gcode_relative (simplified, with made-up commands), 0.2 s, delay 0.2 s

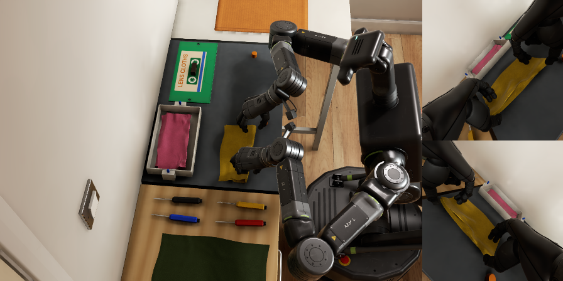R 475 -26 42, 5 2 -100, 97 23 5, 34, tips 15 23 125, 23 71 125, 6 71 125, -10 40 66, -21 39 60. L 481 133 43, 5 -1 -100, -96 29 -5, 34, tips 15 -22 125, 23 -72 125, 6 -71 125, -10 -40 66, -21 -39 60. Base. Camera 463 919 1399, 9 -54 -84, -99 -11 -4

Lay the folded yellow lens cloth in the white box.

T1 G91 G1 X0.1 Y0.5 Z-8.4 A0.0 B0.0 C0.0 S33.3
T2 G91 G1 X1.2 Y0.6 Z-8.7 A0.0 B0.0 C0.0 S34.3
